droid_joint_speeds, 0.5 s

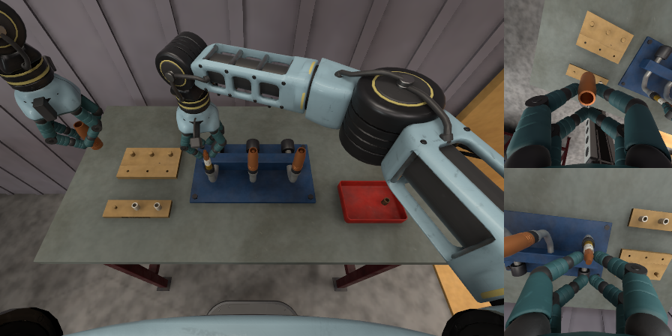R joints 87 -9 -92 59 -92 87 152, 475 112 184, 0 0 -100, -12 99 0, 12, tips 18 -14 130, 19 15 131, -19 9 128, -19 -7 128. L joints 99 73 -92 109 -85 96 -31, 439 337 263, 0 0 -100, 39 -92 0, 16, tips 19 15 130, 19 -17 130, -19 -4 127, -19 5 127. Torso joints 796. Base. Head 0 57. Camera 125 3 633, 55 0 -84, 0 -100 0

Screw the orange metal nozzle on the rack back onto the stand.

[0.01, -0.07, -0.02, 0.01, 0.02, 0.00, -2.04, 0.87, 0.000, -0.002, 0.000, 0.000, 0.000, 0.000, 0.000, 0.006, 0.001, 0.000, -0.009, 0.001, 0.00, 0.00, 0.00, 0.00, 0.00, 0.00, 0.00, 0.99, 0.000, 0.000, 0.000, 0.000, 0.000, 0.000, 0.000, 0.000, 0.000, 0.000, 0.000, 0.000, 0.000, 0.000, 0.000, 0.000, 0.00, 0.00]
